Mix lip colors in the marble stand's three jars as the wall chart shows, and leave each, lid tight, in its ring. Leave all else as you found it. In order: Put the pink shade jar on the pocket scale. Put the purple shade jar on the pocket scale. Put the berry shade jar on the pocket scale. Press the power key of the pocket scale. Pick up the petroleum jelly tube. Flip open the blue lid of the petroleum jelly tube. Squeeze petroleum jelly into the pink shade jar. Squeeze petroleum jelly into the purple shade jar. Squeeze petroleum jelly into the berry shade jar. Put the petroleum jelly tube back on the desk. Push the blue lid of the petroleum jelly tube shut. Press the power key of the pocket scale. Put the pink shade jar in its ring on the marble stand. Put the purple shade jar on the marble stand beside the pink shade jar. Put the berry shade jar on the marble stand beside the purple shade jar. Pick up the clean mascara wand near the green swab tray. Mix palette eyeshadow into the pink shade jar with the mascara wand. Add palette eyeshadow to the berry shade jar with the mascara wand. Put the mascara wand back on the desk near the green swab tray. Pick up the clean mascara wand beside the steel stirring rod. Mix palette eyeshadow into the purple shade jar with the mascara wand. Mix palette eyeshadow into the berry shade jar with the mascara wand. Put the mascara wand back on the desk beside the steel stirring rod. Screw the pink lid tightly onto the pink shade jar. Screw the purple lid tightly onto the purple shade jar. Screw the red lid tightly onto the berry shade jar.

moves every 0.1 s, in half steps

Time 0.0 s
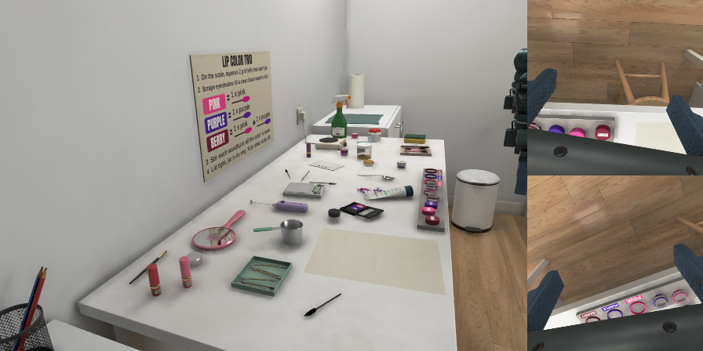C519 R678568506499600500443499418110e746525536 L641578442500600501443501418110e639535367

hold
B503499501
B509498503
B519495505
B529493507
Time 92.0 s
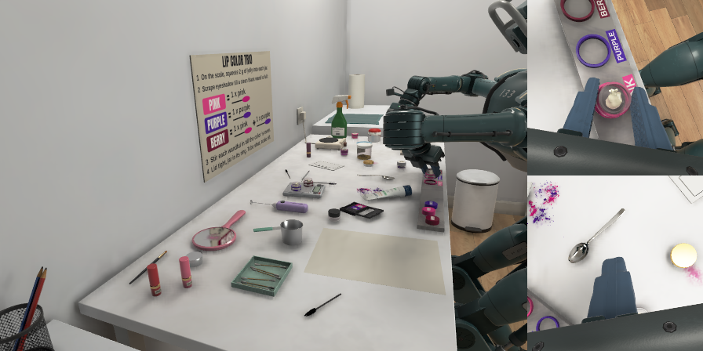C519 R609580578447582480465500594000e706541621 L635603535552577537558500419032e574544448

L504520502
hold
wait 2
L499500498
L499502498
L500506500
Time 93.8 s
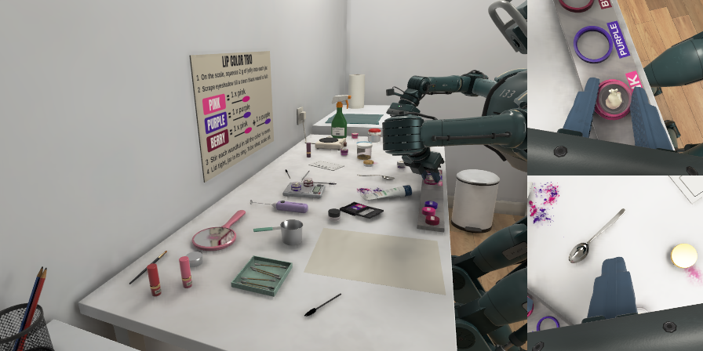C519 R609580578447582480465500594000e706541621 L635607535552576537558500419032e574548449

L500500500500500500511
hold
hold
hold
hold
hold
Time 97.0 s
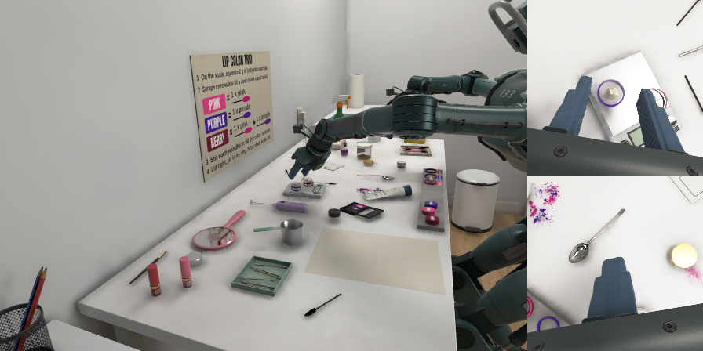C519 R609580578446582480465500594000e706541621 L522597531462577552581500558043e574535436

L489544519
L489548517
L494536506
L499520498
hold
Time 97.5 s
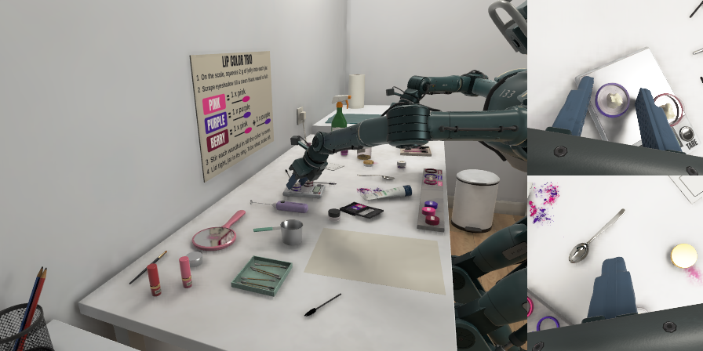C519 R609580578447582480465500594000e706541621 L520607534462577552581500558043e574541441

hold
hold
L500500500500500500460
L500500500500500500460
L500500500500500500460
hold
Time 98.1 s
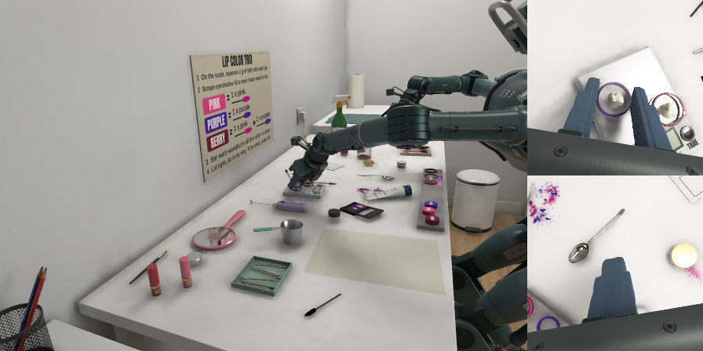C519 R609580578447582480465500594000e706541621 L520607533462577552581500558031e574541441

hold
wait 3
L500480500
L508458502500502500500e502474492
L543446507500516500500e503464479
L583448512500532500500
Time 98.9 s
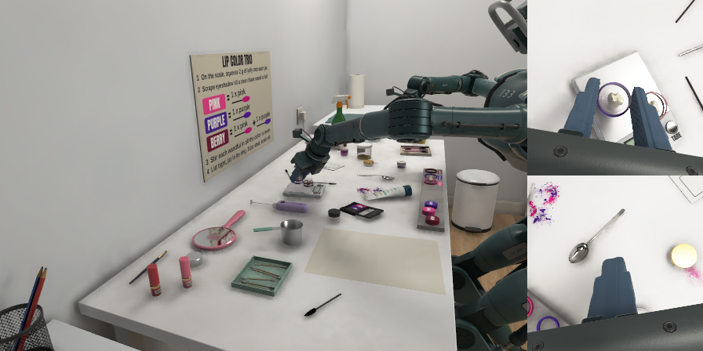C519 R609580578446582480465500594000e706541621 L524600534465576554584500554031e574537439

L610458513499544498500
L621468516499550498500
L629478517500552500500
L632484518502552499500
L631488516501552497500e500504493
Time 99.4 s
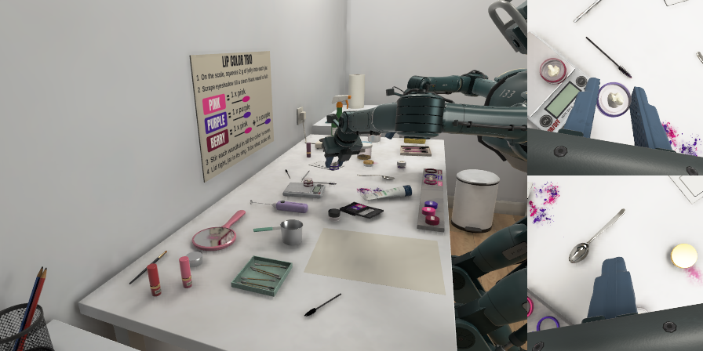C519 R609580578446582480465500594000e706541621 L556591538491576564599500513031e575534430

L631494513499552498500e499502503
L634498514500552500500
L634502514500552500500
L630506512499552498500
L630508512499552498500
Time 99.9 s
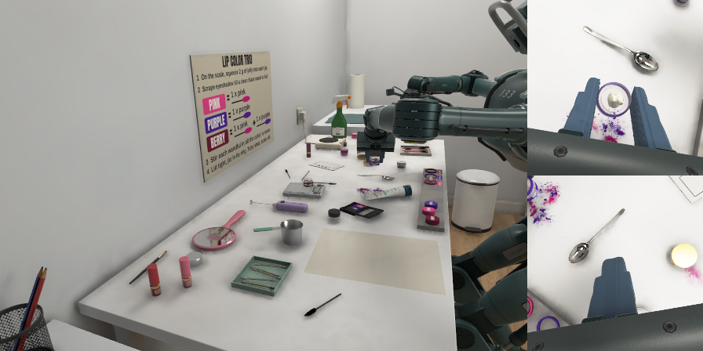C519 R609580578447582480465500594000e706541621 L591591541522577560594500466031e574536434

L629514510500552500500
L628520508500552500500e500516558
L625524508499550498500
L618528508499548498500
L594524505502538499500
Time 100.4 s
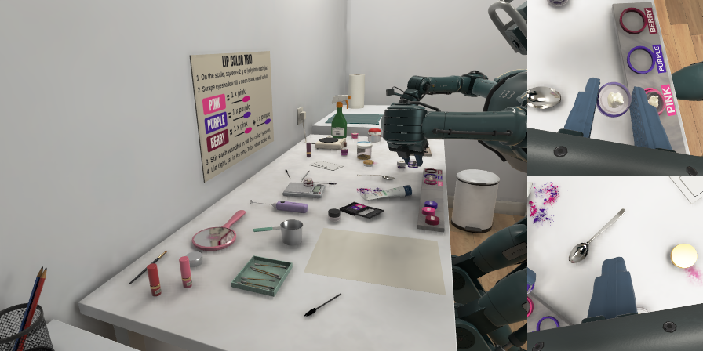C519 R609580578446582480465500594000e706541621 L625596544547577543568499427031e575542450

L564518503502526499500
L533510502500514500500
hold
L500500500
hold
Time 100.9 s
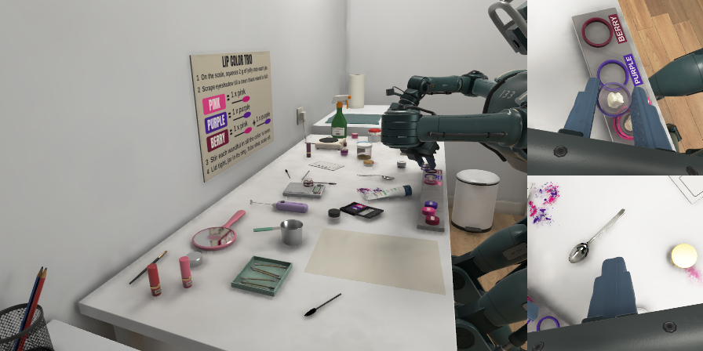C519 R609580578447582480465500594000e706541621 L634599544552577537558500419031e575545455

L504502502
L525510519
L545520535500498500500
L538528528
L515532512
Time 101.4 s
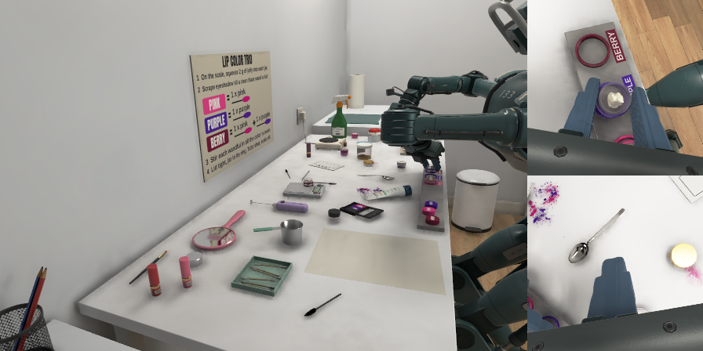C519 R609580578446582480465500594000e706541621 L641603549552577538559500419031e578546463

L501520502
L500506500
hold
L500500500
hold
L500502500
L500504500
L500508500
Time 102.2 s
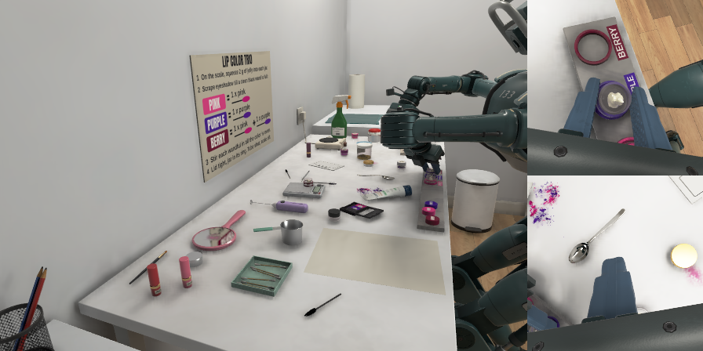C519 R609580578447582480465500594000e706541621 L641605549552577538559500419031e578548463

L501508502
L501508502
L500510500
L500510500500502500500
L500508500
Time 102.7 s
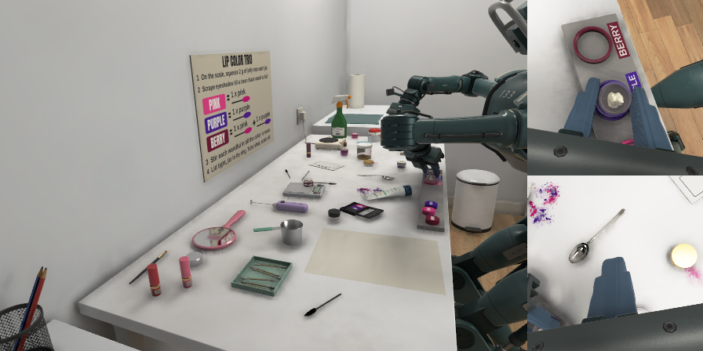C519 R609580578446582480465500594000e706541621 L641607550552576538559500419031e578549464

L500500500500498500500
hold
hold
hold
hold
L500500500500502500512
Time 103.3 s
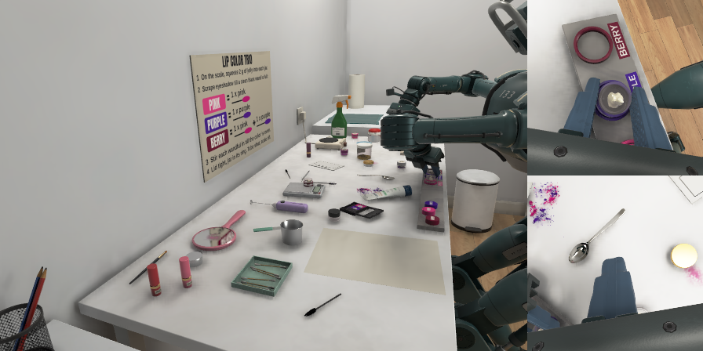C519 R609580578447582480465500594000e706541621 L641607550552576538559500420031e578549464

hold
L500500500500500500500
hold
hold
hold
L500480500500500500503
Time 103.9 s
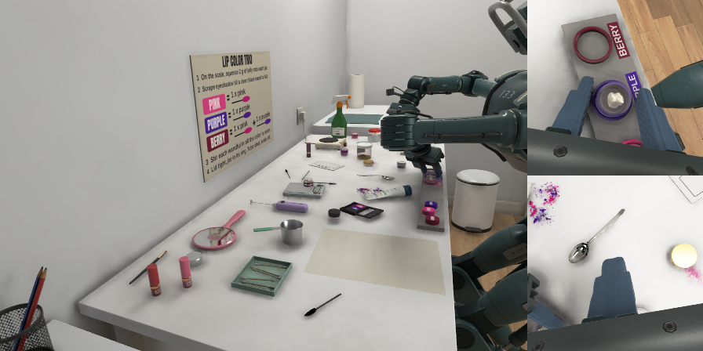C519 R609580578446582480465500594000e706541621 L641607550552576538559500419043e578549464

L493462500500496500500
L457462497500484500500
L416472493500472500500
L391482491500464500500
L384492491500460500500
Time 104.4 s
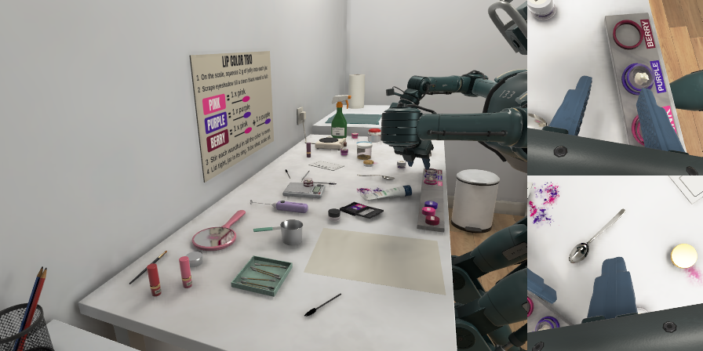C519 R609580578446582480465500594000e706541621 L626599548544576547573500431046e575544453

L381496490500458500500
L378498490500458500500e495486446
L378498490500458500500e498482453
L378496490500458500500
L379496487498458501500
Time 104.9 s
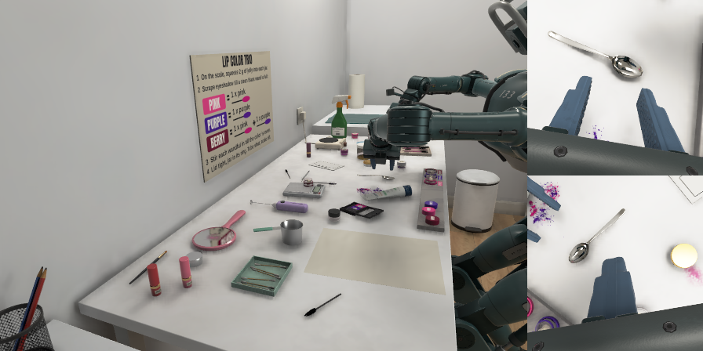C519 R609580578447582480465500594000e706541621 L593599546523576560593499464046e574541439

L379496487500458500500
L379496487500458500500
L380498486500460500500
L377496485499458503500
L377496485499458503500
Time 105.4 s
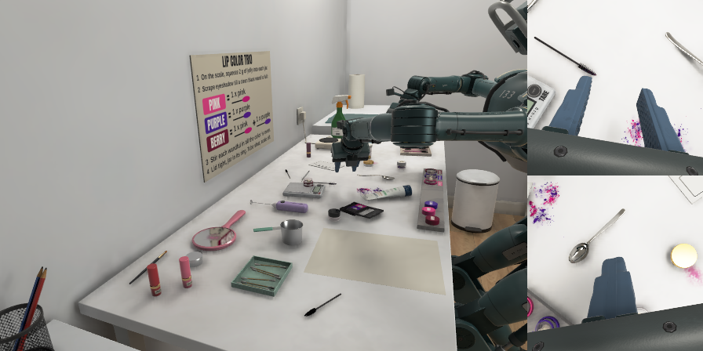C519 R609580578446582480465500594000e706541621 L560598542499577564600499503046e574539434

L380494486500458500500e501486512
L383496487500460500500e501488516
L408496489501468502500e499496517
L437498492501478502500
L468500495500488500500
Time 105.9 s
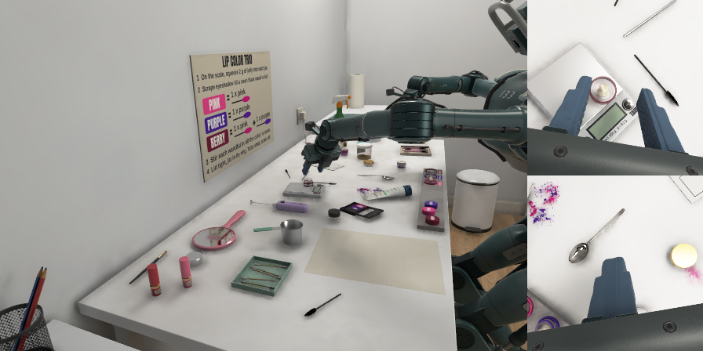C519 R609580578447582480465500594000e706541621 L534597539479577561594499534046e574538438

L490500499
hold
hold
L498522511499500503497
L494544521
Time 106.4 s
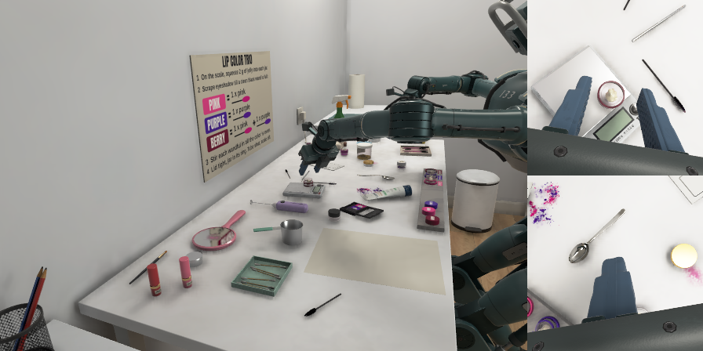C519 R609580578446582480465500594000e706541621 L532598540477577560593500536046e574539439

L495550518
L497536507
L500520500
hold
hold
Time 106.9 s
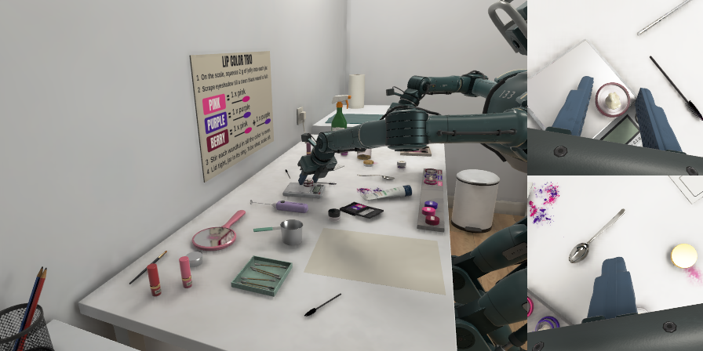C519 R609580578446582480465500594000e706541621 L531607542477577560593500536043e574543443

hold
L500500500500502500460
L500500500500502500460
L500500500500500500463
hold
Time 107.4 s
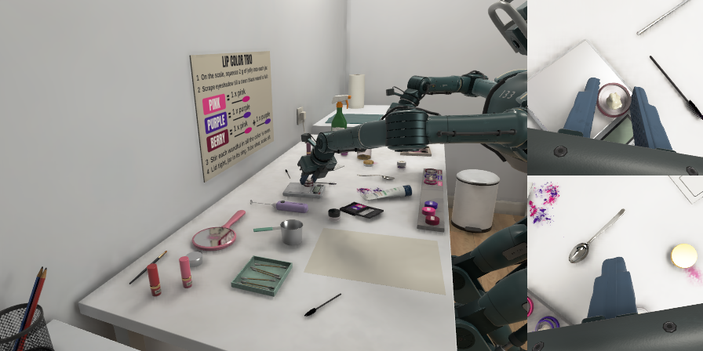C519 R609580578447582480465500594000e706541621 L531607542477577560594500535031e574544443

hold
hold
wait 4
L500480500
L507458500500502500500
L542446506500510500500
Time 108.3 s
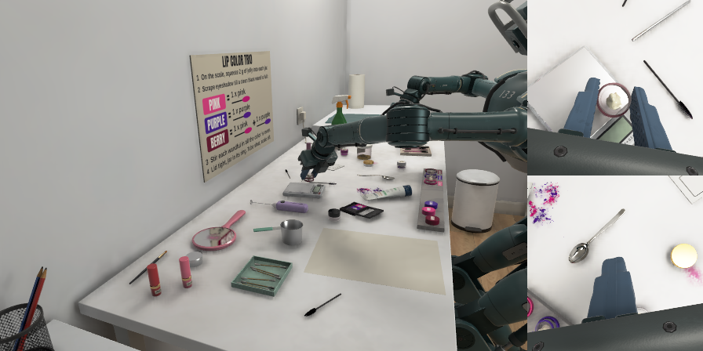C519 R609580578447582480465500594000e706541621 L533601542478577560594501534031e574541442

L581450513500522500500
L605458517500528500500
L618470518499532498500
L625478518499534498500e502480496
L625482518500536500500e502482503
